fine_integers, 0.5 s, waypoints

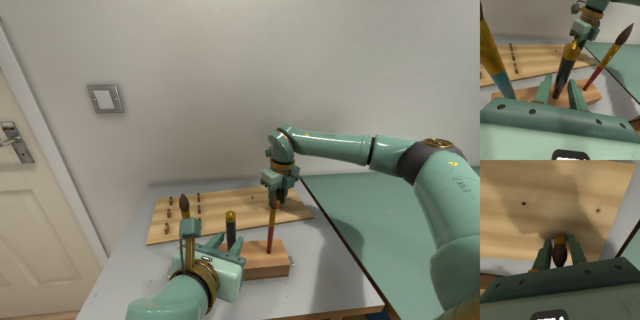R 526 -456 852, 2 0 -100, -13 -99 0, 32. L 447 -217 917, 51 -78 -36, -84 -54 0, 32. Base. Head -38 27. Camera 206 -57 1255, 70 -55 -46, -61 -79 0
52551,-45608,85224,-31334,2045,-241,3162,44740,-21688,91666,19489,-10570,13420,3178,0,0,0,-6618,4724

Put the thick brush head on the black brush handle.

52587,-45629,85133,-31328,2051,-266,3162,45044,-22142,91634,19457,-10565,13440,3178,-16,4,4,-6602,4725
